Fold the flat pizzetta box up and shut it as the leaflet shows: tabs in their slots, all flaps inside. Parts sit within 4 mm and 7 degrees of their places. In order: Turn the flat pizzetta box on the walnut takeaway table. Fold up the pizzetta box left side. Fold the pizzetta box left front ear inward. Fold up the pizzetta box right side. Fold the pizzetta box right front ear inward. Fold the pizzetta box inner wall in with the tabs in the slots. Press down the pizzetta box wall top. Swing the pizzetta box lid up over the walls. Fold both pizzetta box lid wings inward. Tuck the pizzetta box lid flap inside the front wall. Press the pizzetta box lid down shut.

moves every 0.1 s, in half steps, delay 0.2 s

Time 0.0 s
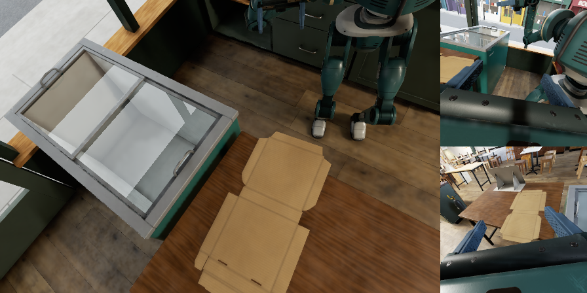C562 R514643414490529405401501511110e497694493 L636671385411511544545506589110e713709416

hold
B503499497
B512497490
B524494479
B536491469
B546488461
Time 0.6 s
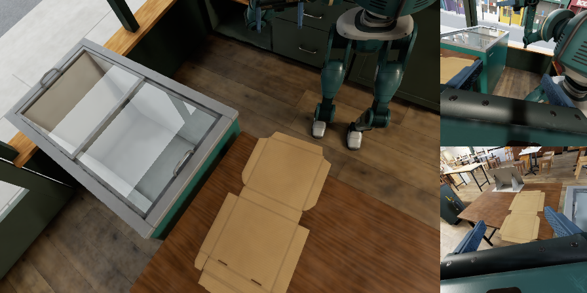C562 R510643413487528405401501514110e495694493 L631671381412511547547506588110e709709409

B554485454
B558483449
B562482445
B563482445
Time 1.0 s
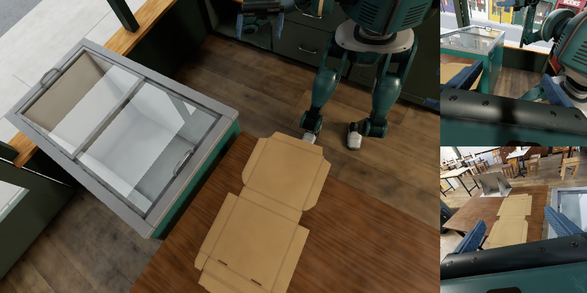C562 R490643408474529408404501527110e486694490 L606671360419511558559506581110e687709378

B562482446
B557484450
B551486455
B543488462
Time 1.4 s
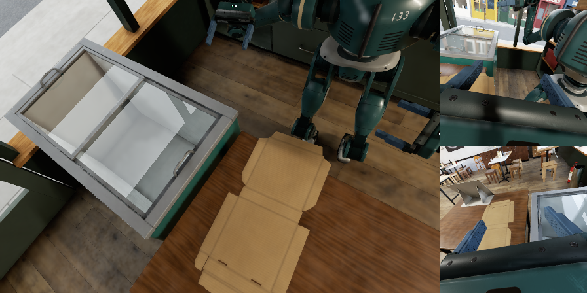C562 R466644406460529413409501542110e475694488 L572671341430511570571506570110e655709345

B534491470
B522494481
B510498491
hold
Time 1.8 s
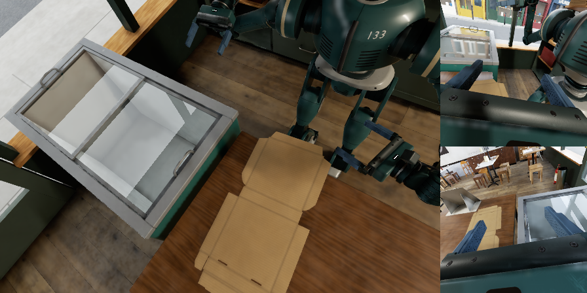C562 R452644407452529417413501550110e468694487 L552671332436511576577505563110e635709329

hold
hold
hold
hold
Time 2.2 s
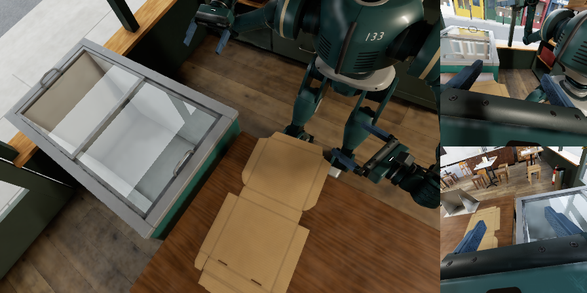C562 R452643408452529417414501550110e468694488 L552671332437511577577506563110e635709328

hold
R498518468497494482460 L455522462494474486460
R494536435495486465460 L413544426486448470460
R493544416495482458460 L400556407485436462460
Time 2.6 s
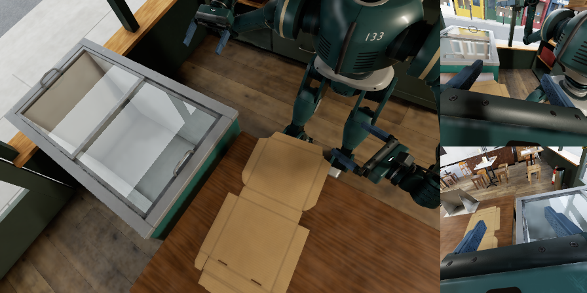C562 R452645405455530416413505549107e468694487 L548673329432514572573504569110e634708327

R500546408495482456460 L407558398488430458500
R512550397500480454460 L423560393493428458500
R521554389502480454460e467418504 L439558396495430458500e476470476
R525546409505484466460e470408509 L463544421498444468460
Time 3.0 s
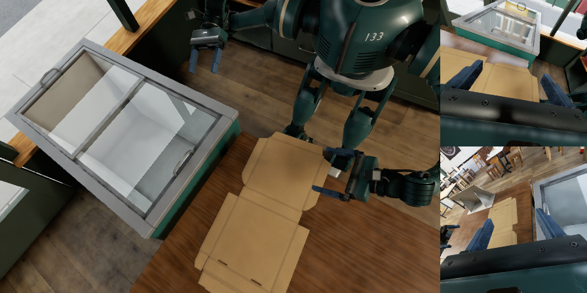C562 R452655385478540411413534537071e464687487 L529685309415543532532494595104e632701321

R522536438505490477460e477434495 L481530448503460478460
R520528450504492482460e479490462 L489526463504468482460
R522528446504490482460e479534434 L490526465504470482460
R533540429509488480465e479558403 L490532461507464479460
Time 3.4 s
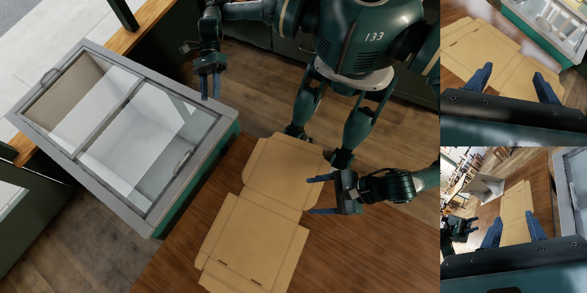C562 R456663370494546411419550531035e459674485 L523693296419559505498490599068e628697319

R550554411516486478500 L490538459512456475460
R562564405520486477500 L491542463514454475460
R566568408523488480500 L491542470516454476460
R567574415526490485500 L490542478516456478500
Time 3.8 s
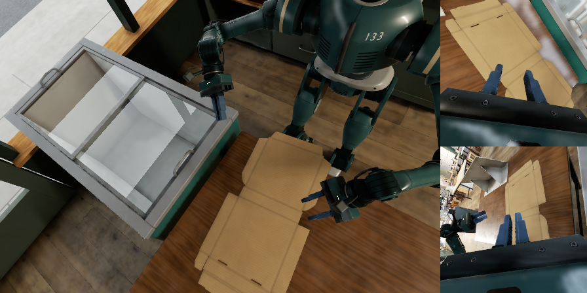C562 R466674352511554417425560529000e455686461 L521701287432572488467485593032e621695317

R565578422526492490500 L490540486517458480500
R563590430531494495500 L485542495518460485500
R558600439534498500500 L479544501518462485500
R539612450537502510500 L470548507517466487500
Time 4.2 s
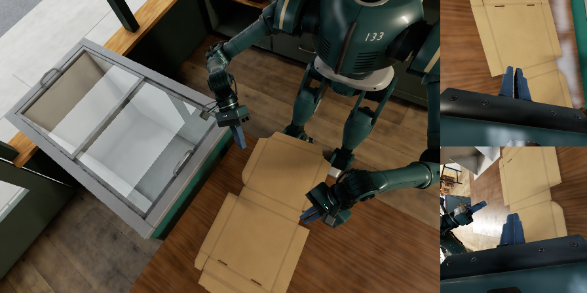C562 R480692335521569431428559537000e458691437 L519710284449583479438481576000e612695317

R517622461540508519500 L461552510516468490500
R478620476539514529500 L453558514515472492500
R444614490536518537500 L447558514513478494500
R448574500524514529500 L463540511508488496500
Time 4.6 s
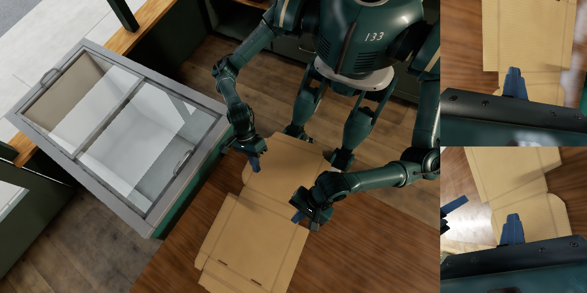C562 R483717326508588453425536555000e464693422 L511721286461590479420479556000e600696320

R476528503 L484516505
L500500500499498502500
hold
L500500500
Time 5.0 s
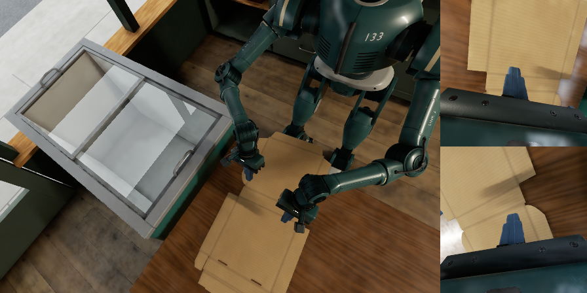C562 R477726326494592462425520563000e466692418 L506726288464591480416478550000e594696322

R500504500 L500502500
R502530494500498500500 L510532495
R505564485500496500500 L522570490500496500500
R505570485 L522578490
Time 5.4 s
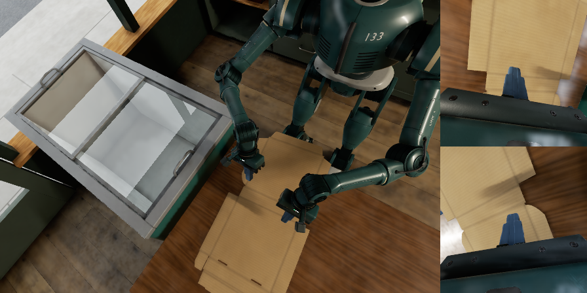C562 R477729326494592462424520562000e466693418 L506729287464591479416478550000e595697322

R502552494 L509554497
R499534502 L502534501
R499526502 L499528502
R497518510 L494520511500502500500
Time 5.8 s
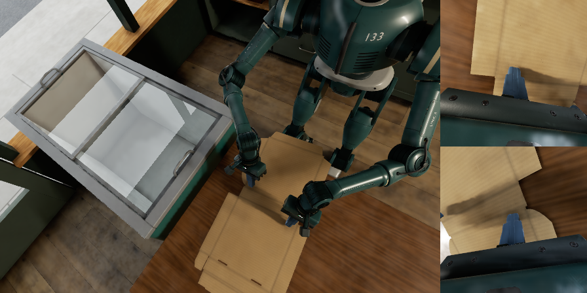C562 R477741324494592462424520561000e469697418 L509742286464591479415478549000e598702324

R491516520502502501500 L492520525501504498500
R493516535504502499500 L500520544503506497500
R499514542 L516518560506508496500
R503514518 L541518562506508494500
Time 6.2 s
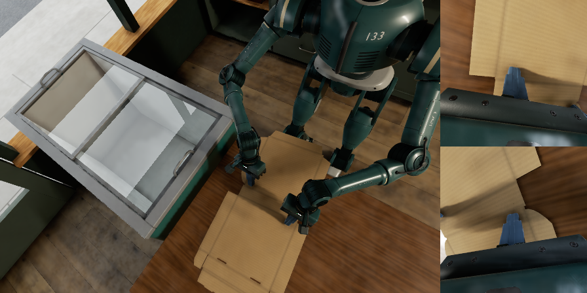C562 R476742327493592462424520562000e468698422 L509742290463591478417478551000e599703325

R501512484503500499500 L561518558507504492500
R504512455501498498500 L573518555507502490500
R511512439498496499500 L575518556507504490500
R521510429496494501500 L571518554507504492500
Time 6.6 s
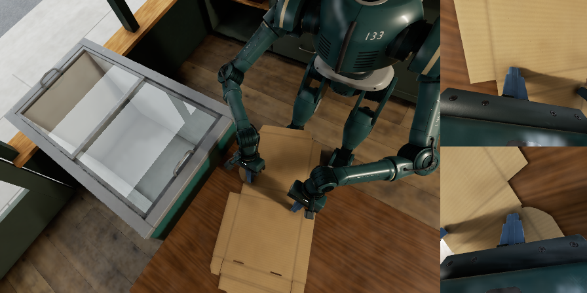C562 R477742326494592462424520561000e468698420 L519742301466592481417480553000e610707326

R529510423496494501500 L563518554507504492500
R528510419496494501500 L544518558507508492500
R524510419496494501500 L527516567505512491500
R518510437496496499500 L508516568504514493500
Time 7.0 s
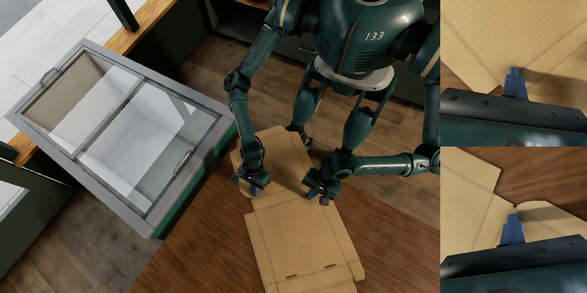C562 R482742311495591459421521557000e476695407 L531742312468593484419482555000e621709327

R513512460496498499500 L497516562504514495500
R504506480 L497510543506510496500
R499498491 L501502521
R494480498 L505484504503500497500
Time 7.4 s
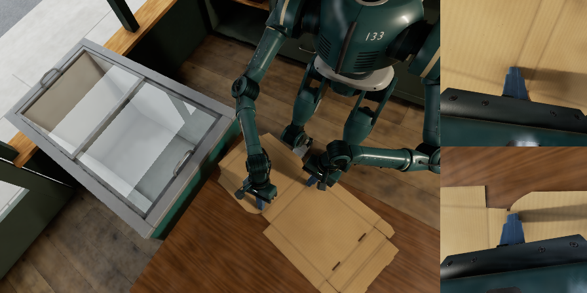C562 R485742302497590457420523555000e482693400 L531742323469594487423483562000e620711328

R494462504 L508466494501498498500
R495462522500500500500 L521464462500490500500
R493480542502502501500 L537478426500480500500
R497494556504502499500 L540492403500476500500
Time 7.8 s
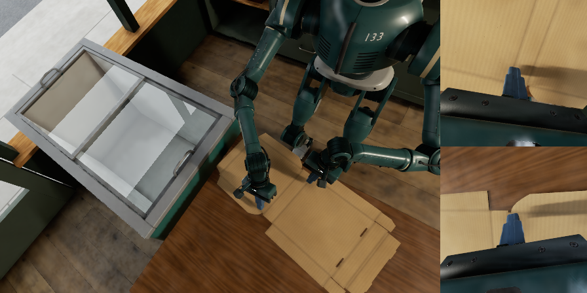C562 R484736303496590457420523555000e479692401 L533737320470595487421483559000e621709326

R507498563506500500500 L530498394499476504500
R521500566506496500500 L515500394498478506500
R535502568507494498500 L503500392496480505500
R552502565507490498500 L486498393494482504500
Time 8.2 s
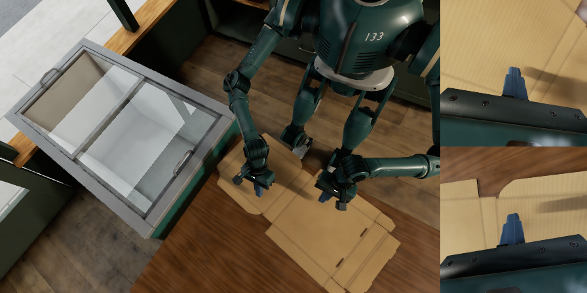C562 R486734316496592460420521556000e472694411 L540736299471594482413481545000e627705323

R570500564506488500500 L473498395494484504500
R587500557506484500500 L455498404494490506500
R596500548506480500500 L445498415494494506500
R602500535506478500500 L435498429494496504500
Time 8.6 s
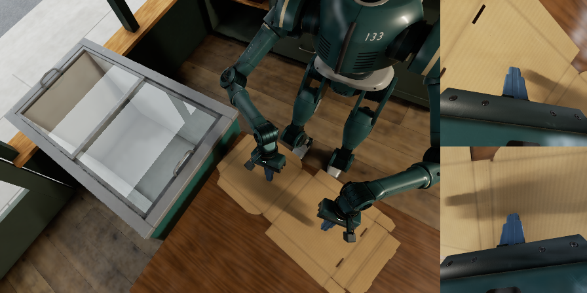C562 R500734330499593464415519549000e470698417 L535735276470592476409479535000e618701320

R605500526504478499500 L430498442494500504500
R573500513503484499500 L450500467
R532500506 L478500489
L494500500497500501500
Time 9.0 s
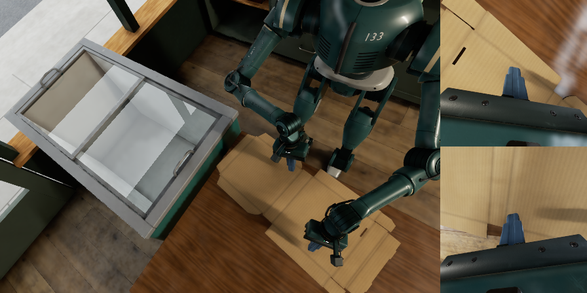C562 R519734335504594467409517537000e475700413 L523735264467591474409477535000e604695319

hold
hold
R501508498 L503506499
R503516497 L505512497500498500500
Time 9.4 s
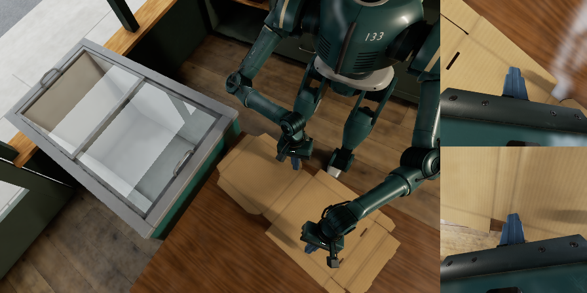C562 R520734335505594467409518537000e475700413 L522735264467590473409477535000e603695319

R503528497 L505524497
R501534498 L503534499
R500532500 L500536500
R496524499 L502528501
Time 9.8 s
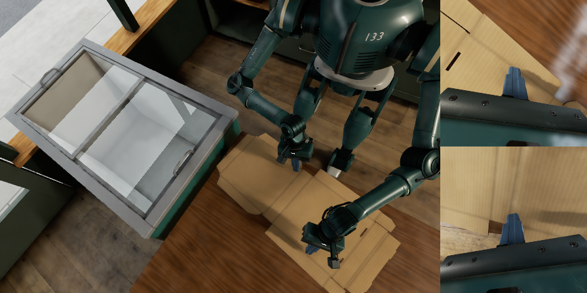C562 R520739335505594467409518537000e476702413 L523740264467590472409477534000e604697320

R473518493498504499500 L522520503500498500500
R442516485498512499500 L551522506503496497500
R418514474497516501500 L569520514506494494500
R415512464499518502500 L571520521506494494500
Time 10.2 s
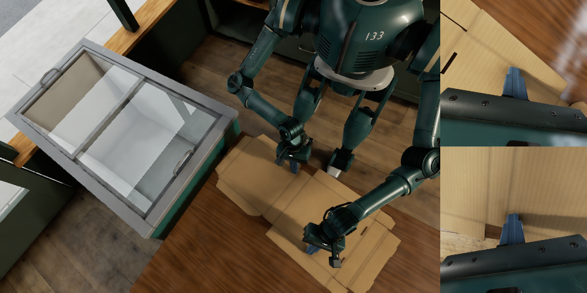C562 R516742334505594465410519539000e475702416 L527742264466590471409477533000e608699320

R419512457497518501500 L565520532506496494500
R420510453496516501500 L559520540509498492500
R426510451496514501500 L552520555509500492500
R430508444495514503500 L547520563509504492500
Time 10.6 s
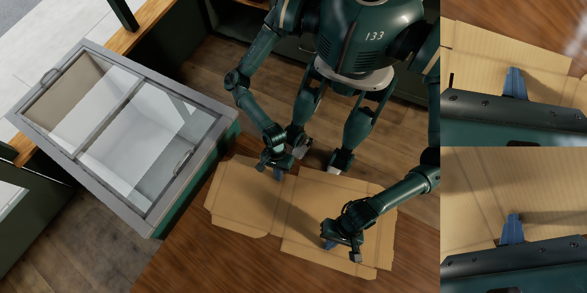C562 R499742326501593463415520549000e472700416 L541742269470591471407478530000e622702321

R441508441495512503500 L544518573509506492500
R451508438494510500500 L537518579509508492500
R458508442494508500500 L527518584509510492500
R466508449496506501500 L518518588509512492500
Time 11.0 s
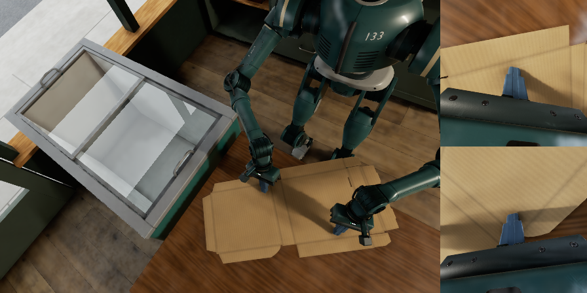C562 R487742315497592461420521555000e474697410 L549742282472592474407481532000e634703323

R472510455496504501500 L508516591509516492500
R477510459 L502516591509518492500
R483510461497502501500 L495516589506518494500
R486510460497502501500 L490516589506520494500
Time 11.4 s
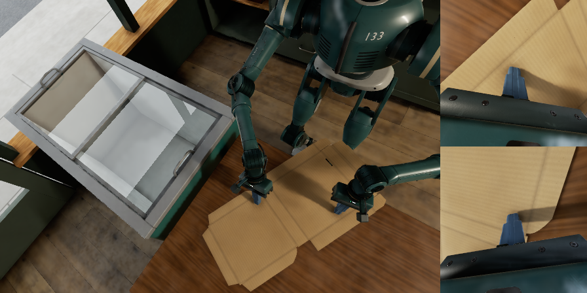C562 R481742306496591458421523557000e478693403 L551742300473594480410483541000e638704325

R484510465497502501500 L482516582506520496500
R480512477497504501500 L475516572506520496500
R482512490 L480514548
L492514525505506497500
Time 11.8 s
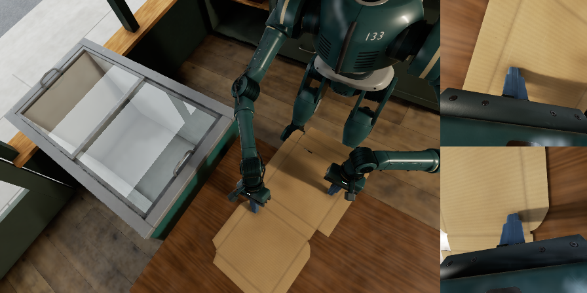C562 R478742299495590457422523558000e482691398 L547742315473595484416485552000e635707327

R492512499
L502514507
R494510500500502500540
R494500500500502500540 L502502507
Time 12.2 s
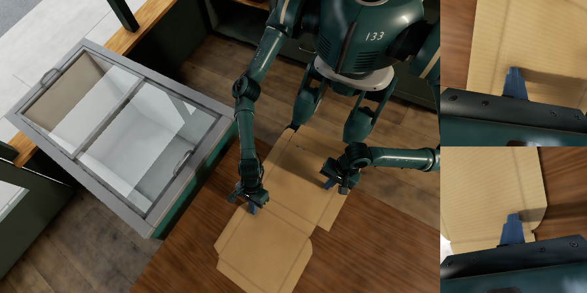C562 R478742299494590456422523558000e482691397 L546742317472595485417484554000e634708327

R496484501502500501540 L502488507
R510470514503490503540 L517470506506502502500
R546454527504474506540 L536458505508502507500
R576460545507458511540 L556468501513502513500
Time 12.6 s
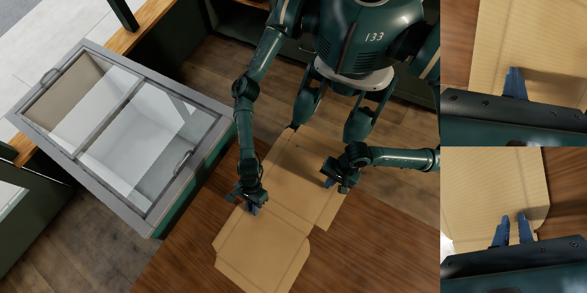C562 R478738299495590457420523556026e480690398 L547739318472595488418483554000e635707326

R595474558508446513540 L567486494518504516500
R603490565510440514540 L581498497521504519500
R602496567510438516540 L591498506521504519500
R597500563505440516540 L593498517519504519500
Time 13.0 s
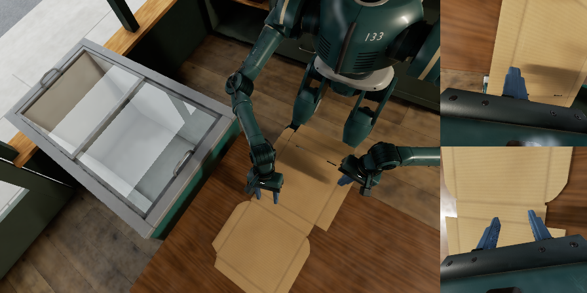C562 R496732310501592461404512525062e476690403 L561735318461592500422467553000e655699329

R585506555504446514540 L588496528518504516500
R567508545505454512500 L574496530517504514500
R538504525502474507500 L539498517
hold
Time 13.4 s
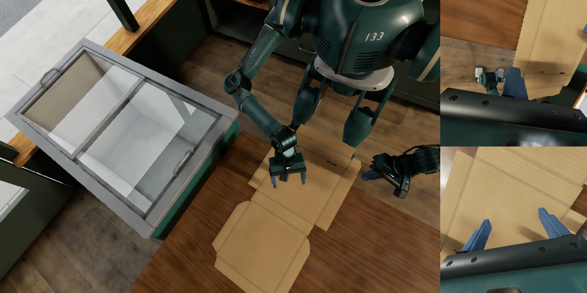C562 R515733322505594466401501486098e475691405 L580734323450586513428451550000e678674336

L500500500
hold
hold
L500502500
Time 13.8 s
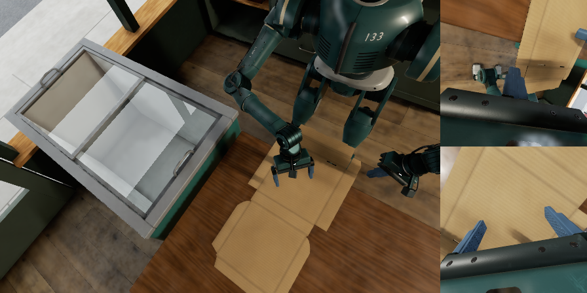C562 R516733323506594466402500483110e475691405 L581734324450585514429450550000e679670336

R500502500
R497520501
R495544503500502500500
R493550502 L498504499
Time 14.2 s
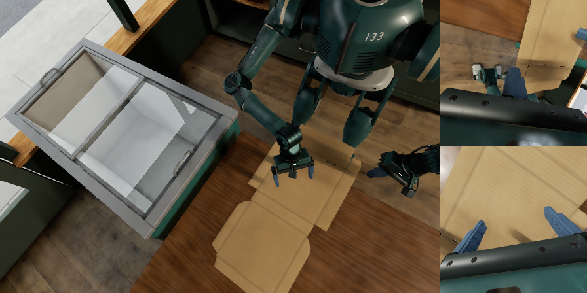C562 R516734323506594466402500483110e475692405 L581734324450585514429450550000e679671336

R495540503 L496510499
R497530501 L496516499500502500500
R500526500 L496518499
R499528502 L494530500
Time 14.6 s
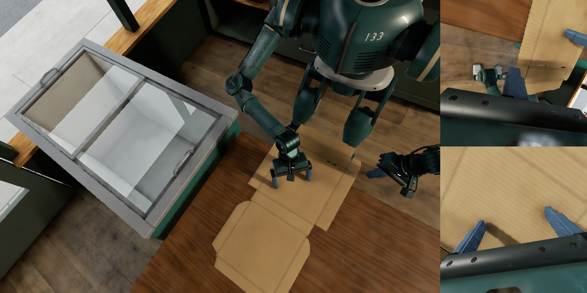C562 R515742323505594465401500483110e475695407 L581736324450585514429450550000e679674337

L491544501
L491552503
L490552505
L485536508
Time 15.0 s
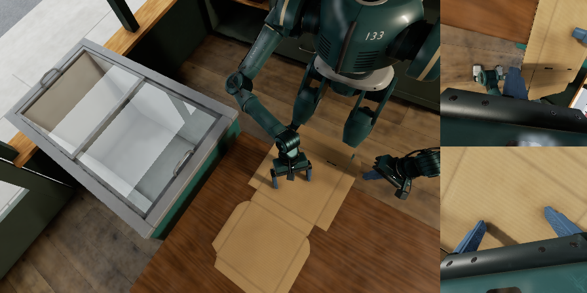C562 R515742323505593465401499483110e475695408 L579744325450585514430450551000e677682338

L482512509
L483488507
L487474506
L490468505
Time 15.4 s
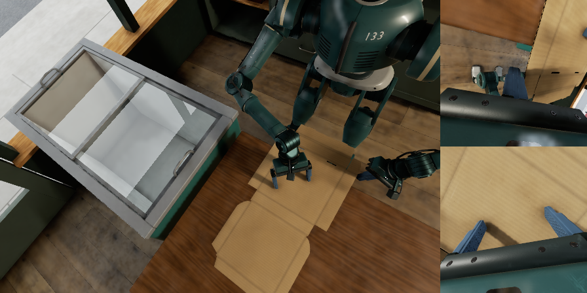C562 R515742323505593465401499483110e475695408 L576748327450585514429450550000e675688339

L487466508
L481464513
L476466517501502503500
L470472520
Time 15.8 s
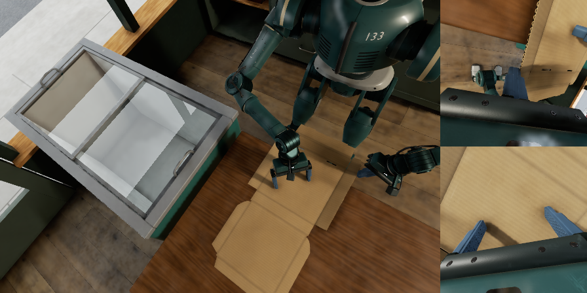C562 R515742324506594465401499483110e475695408 L575741328451586513428451550000e674687337

L467480525
R502528501 L464490526
L462500528
L462510526
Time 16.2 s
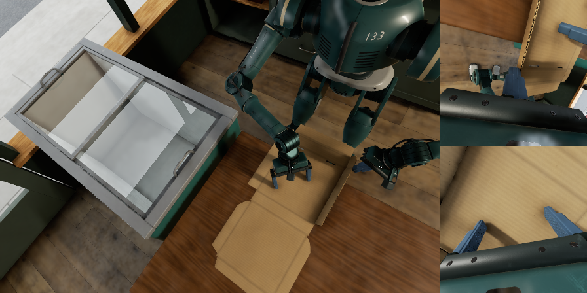C562 R515742324506594465402499483110e475695408 L570736332451586513429451551000e671691336

L467520523
L475524519
L481524513
L503510499
